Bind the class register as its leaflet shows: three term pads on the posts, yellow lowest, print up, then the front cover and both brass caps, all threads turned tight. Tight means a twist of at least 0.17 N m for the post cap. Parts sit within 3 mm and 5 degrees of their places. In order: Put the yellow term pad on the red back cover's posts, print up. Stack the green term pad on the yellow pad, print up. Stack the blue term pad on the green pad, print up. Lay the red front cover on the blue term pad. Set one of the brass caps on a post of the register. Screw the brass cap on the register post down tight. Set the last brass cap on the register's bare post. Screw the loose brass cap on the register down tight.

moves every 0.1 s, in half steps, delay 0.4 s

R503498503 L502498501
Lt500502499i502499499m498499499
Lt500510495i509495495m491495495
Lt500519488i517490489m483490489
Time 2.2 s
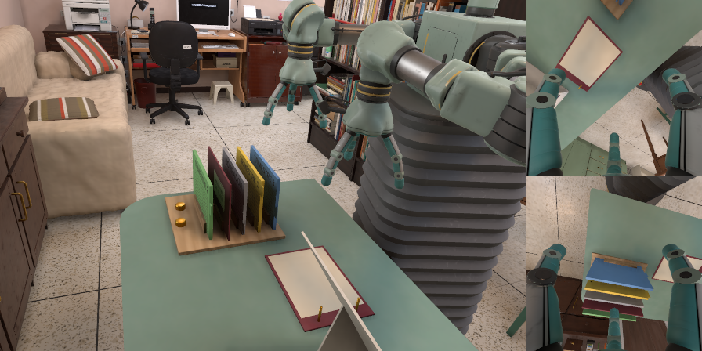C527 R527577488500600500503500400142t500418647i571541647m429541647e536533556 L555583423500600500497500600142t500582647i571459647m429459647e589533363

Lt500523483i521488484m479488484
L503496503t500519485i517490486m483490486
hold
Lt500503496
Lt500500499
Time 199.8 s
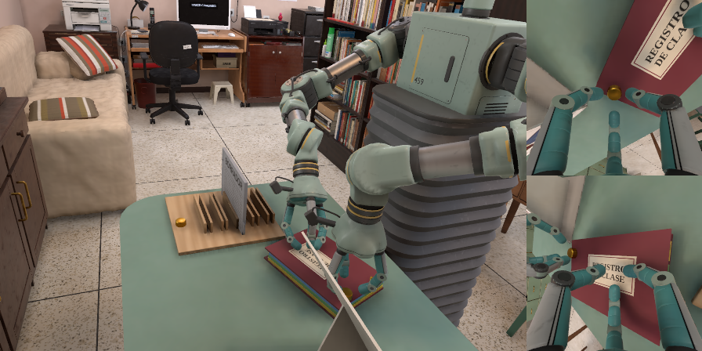C527 R535627421504574433495567574032t500477646i520514647m479514647e535573531 L550623387500600500491500600040t500528646i524487647m476486646e611535367

R503416503m506490497 L512464484500456500500
R503432503 L511470482500450500500
R502450501 L513470479500448500500
R501470504 L511472480500448500500
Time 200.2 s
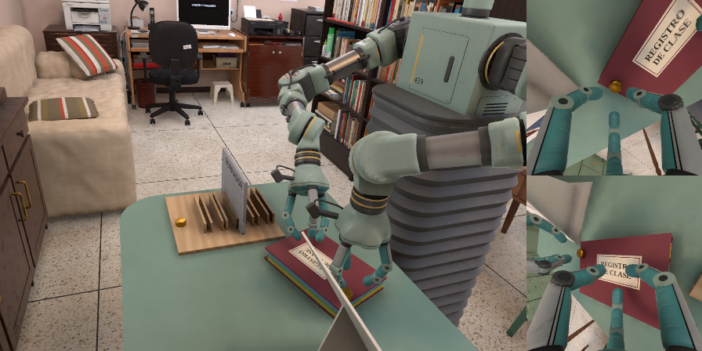C527 R535617422504574433495567574037t500477646i521514647m475520649e532568532 L550616386500600500479500598040t500528646i524486647m475486646e614532366

L513470479499448498500
R503490503 L511472482498448499500
L513472481498448499500
L513472481498448501500
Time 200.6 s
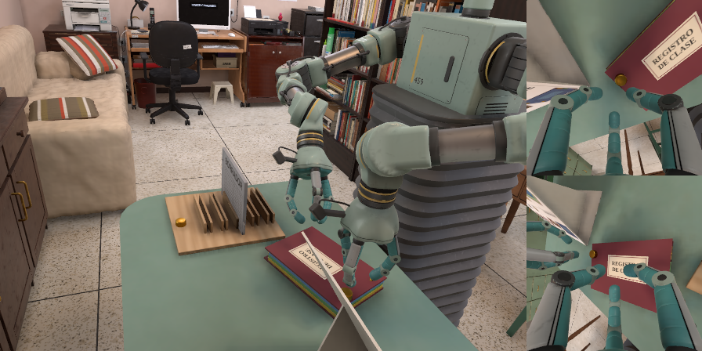C527 R535609422504574433495567574031t500477646i520512647m480512646e530562532 L552612383500600501454499589040t500528646i524486647m475486646e617531365

L513470481500448500500
L513470481500448500500
L513470481500446500500
L513472479500446500500
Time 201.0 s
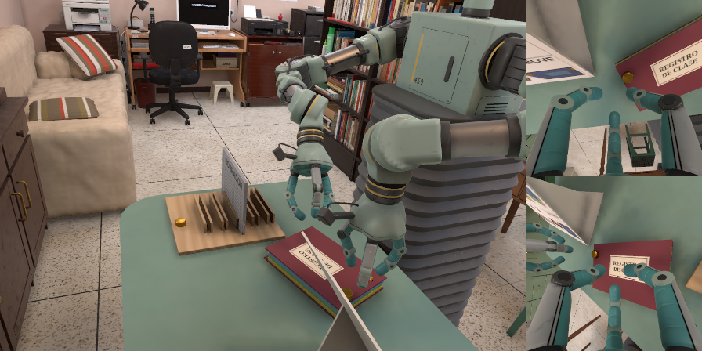C527 R535608422504574433495567574031t500477646i520512647m480512646e530562532 L554608379500600500431500573040t500528646i524486647m475486646e620530364

L511472480500446500500
L511472482500448500500
L511470482500448500500
L513470481500448500500e512486498
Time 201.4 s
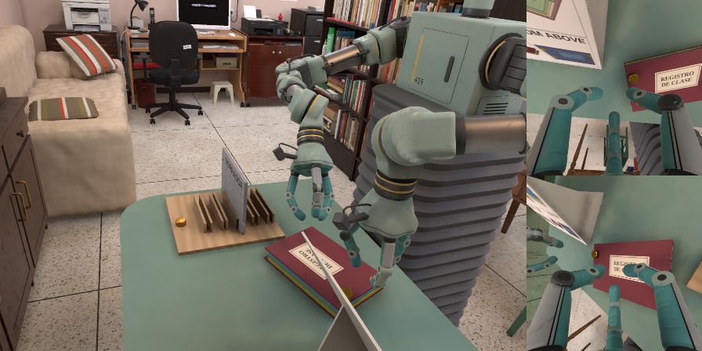C527 R535608422504574433495567574031t500477646i520512647m480512646e530562532 L555604376500600500414500551040t500528646i524486647m475486646e623529363

L513470481500448500500e506488498
L513472481500448500500
L513470481500448500500
L513472479500448500500
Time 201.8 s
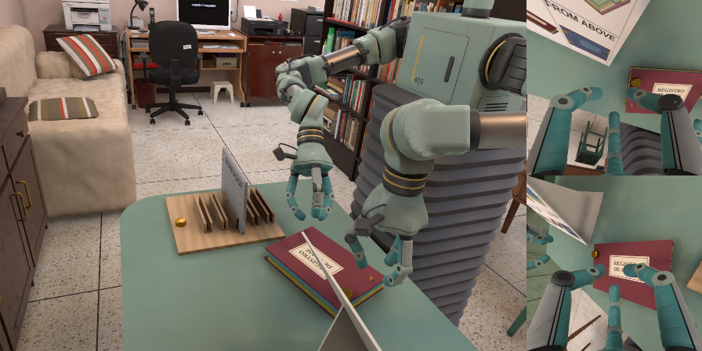C527 R535608422504574433495567574031t500477646i520512647m480512646e530562532 L557600373500600500403500525040t500528646i524486647m475486646e626528363

L513472481499448498500
L511472480498446499500
L511472482498446499500
L511470482498448501500
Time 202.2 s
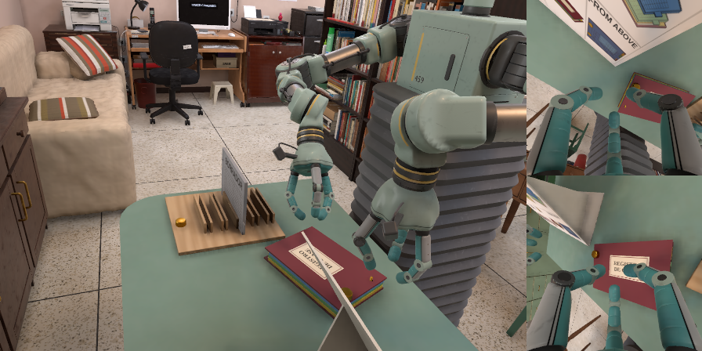C527 R535608422504574433495567574031t500477646i520512647m480512646e530562532 L558596369500600501400500497040t500528646i524486647m475486646e629527362

L513470481500448500500
L513470481500448500500
L513472481500448500500
L513472481500448500500
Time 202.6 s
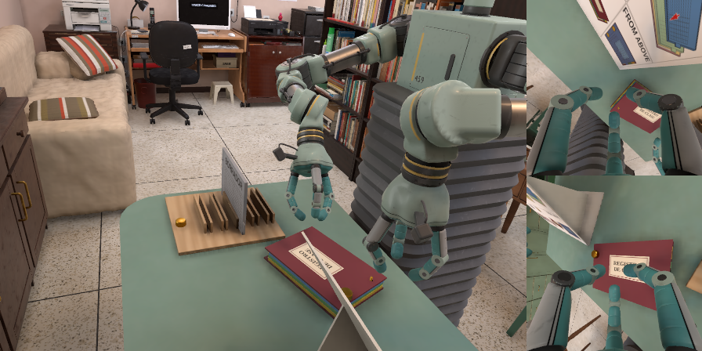C527 R535608422504574433495567574031t500477646i520512647m480512646e530562532 L560593366500600500405500469040t500528646i524486647m475486646e630526362

L513470481500448500500
L511470480500446500500
L511470482500448500500
L511474482500450500500
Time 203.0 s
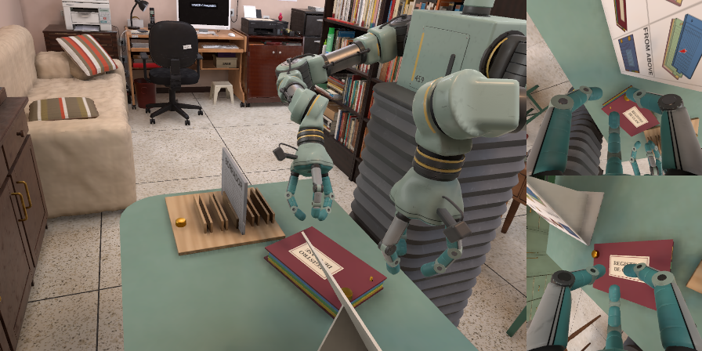C527 R535608422504574433495567574031t500477646i520512647m480512646e530562532 L562589363500600500417500444040t500528646i524486647m475486646e633525362

L510476486500458500500
L509480489500466500500
L506484494498476501500
hold
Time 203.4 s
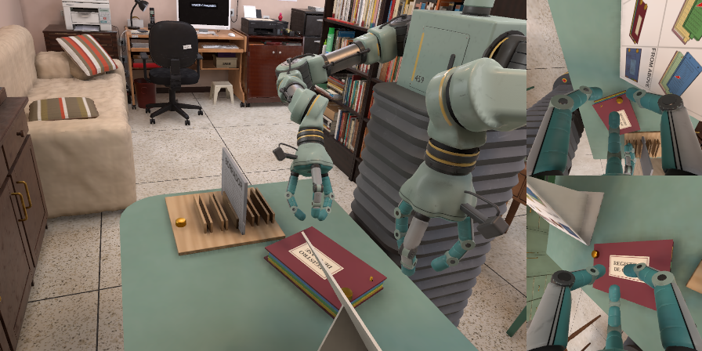C527 R535608422504574433495567574031t500477646i520512647m480512646e530562532 L563585359500600500436500423040t500528646i524486647m475486646e634525361

hold
hold
hold
hold
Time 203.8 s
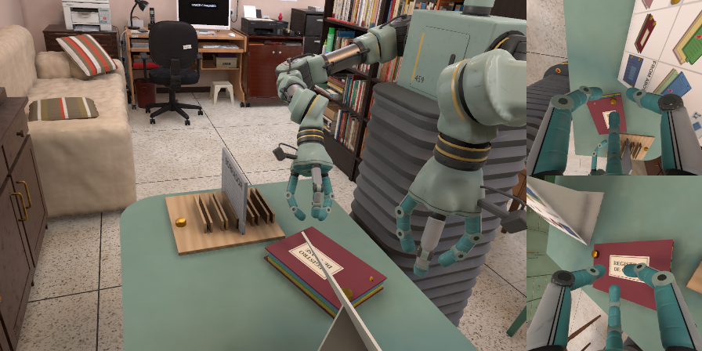C527 R535608422504574433495567574031t500477646i520512647m480512646e530562532 L564582357500600500448500414040t500528646i524486647m475486646e635524361

hold
hold
L503496503
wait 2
B500499497
B501498489
B502496476
B503493463
B503490452
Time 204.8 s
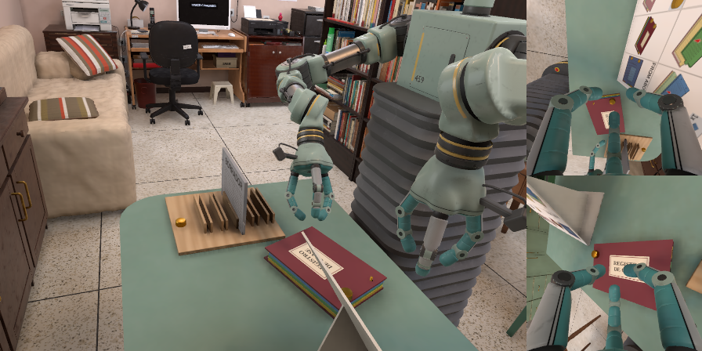C527 R535608422504574433495567574031t500477646i520512647m480512646e530562532 L564582357500600500449500414040t500528646i524486647m475486646e635524361

B504488442
B504487433
B505486427
B505485423
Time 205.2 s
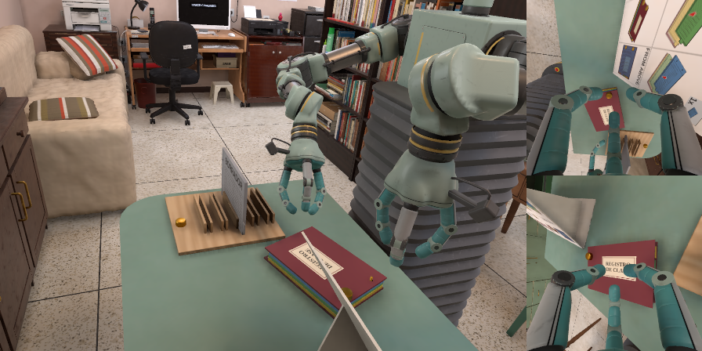C527 R527608432499574433501567574031t500477646i520512647m480512646e531562545 L551582365499600500442500418040t500528646i524486647m475486646e619524365

B505484421
B505484420
B505485423
L505496503500500500500 B504486427
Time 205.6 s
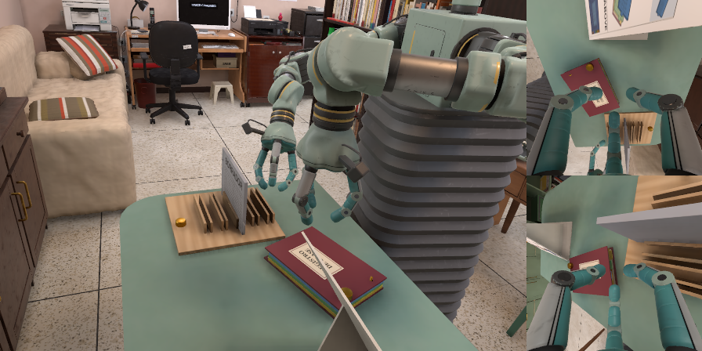C527 R511608461486574435516567573031t500477646i520512647m480512646e538562572 L522582391500600500427500431040t500528646i524486647m475486646e587524377

B504487434
B504489443
B504491453
R502498499 L502498499 B503493464
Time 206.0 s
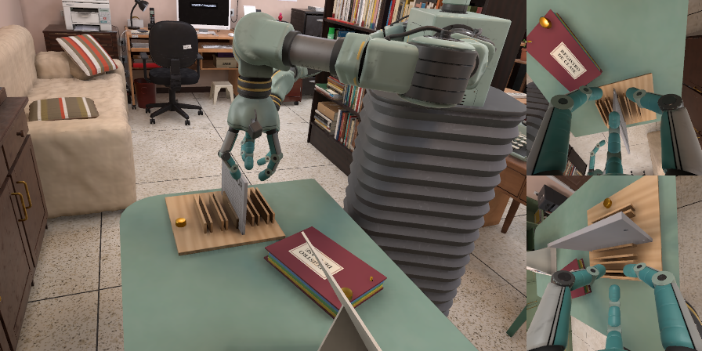C527 R500608497471574439532567567031t500477646i520512647m480512646e551562598 L495582427500600500414500450040t500528646i524486647m475486646e555524398

B501495476
hold
hold
hold
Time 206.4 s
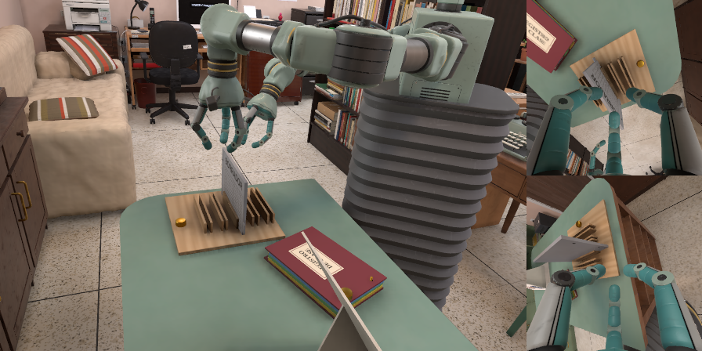C527 R498608523462574445542567561031t500477646i520512647m480512646e563562613 L481582454500600500407500464040t500528646i524486647m475486646e538524414

hold
hold
hold
hold
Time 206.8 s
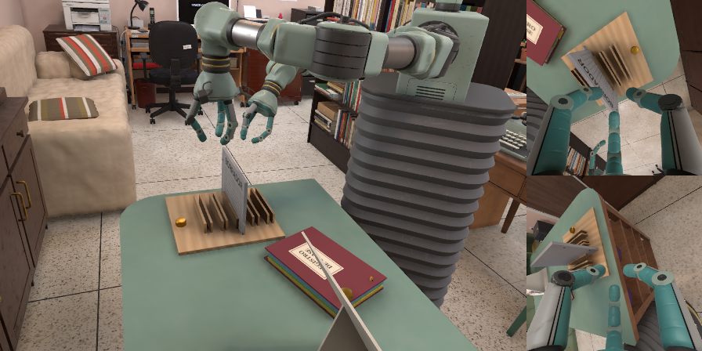C527 R498608527460574446544567560031t500477646i520512647m480512646e565562615 L479582459500600500406500467040t500528646i524486647m475486646e536524417

hold
hold
L499506496
L492518494
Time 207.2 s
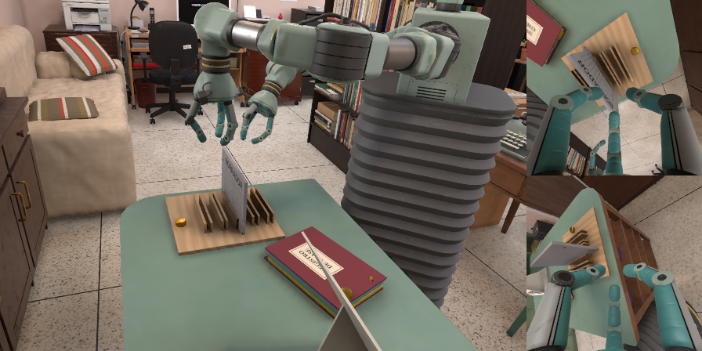C527 R498608528461574446544567560031t500477646i520512647m480512646e565562615 L479582459500600500406500467040t500528646i524486647m475486646e536524417

L479540487
L467562481
L454586472
L445602464
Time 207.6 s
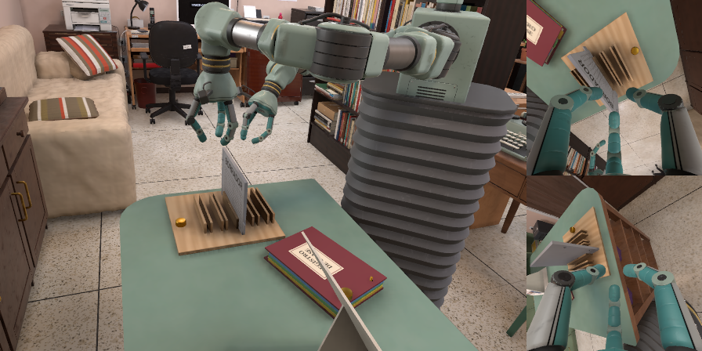C527 R498608527460574446544567560031t500477646i520512647m480512646e565562615 L479583459500600500406500467040t500528646i524486647m475486646e536525417

L440612460
L439614458
L444608461
L450596465
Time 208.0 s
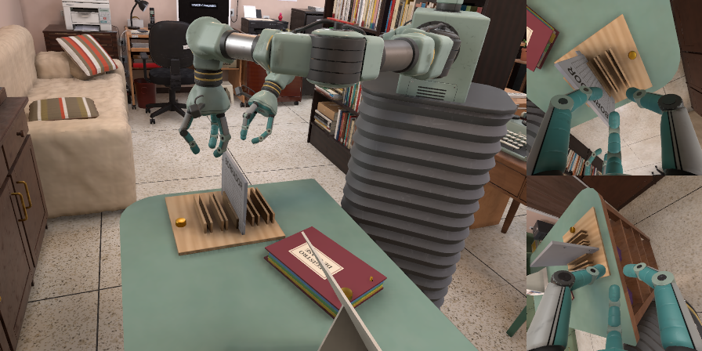C527 R498608527460574446544567560031t500477646i520512647m480512646e565562615 L473593456500600500406500467041t500528646i524486647m475486646e533529420

L463574474499502502500
L474552483
L486528490
hold
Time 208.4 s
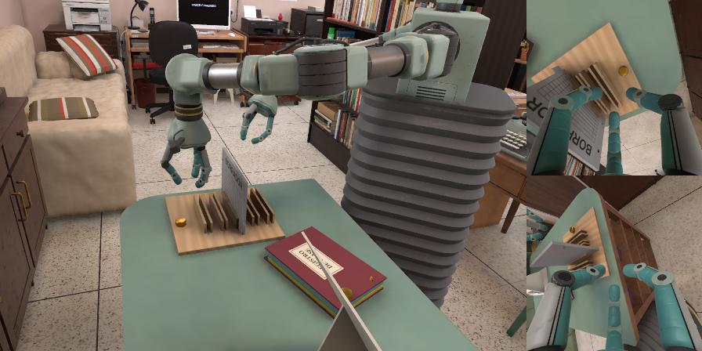C527 R498608527461574446544567560031t500477646i520512647m480512646e565562615 L464611450501600500406501467041t500528646i524486647m475486646e528537426

hold
hold
hold
L506502505
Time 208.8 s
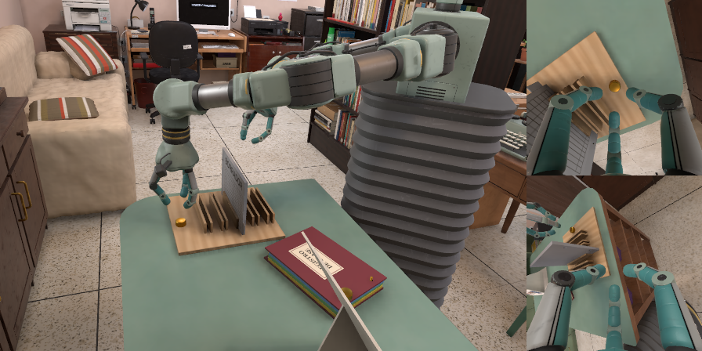C527 R498608527461574446544567560031t500477646i520512647m480512646e565562615 L459619447500600500405500468041t500528646i524486647m475486646e526541431

L506508506
L507518508
L505528509
L505538511
L505546511
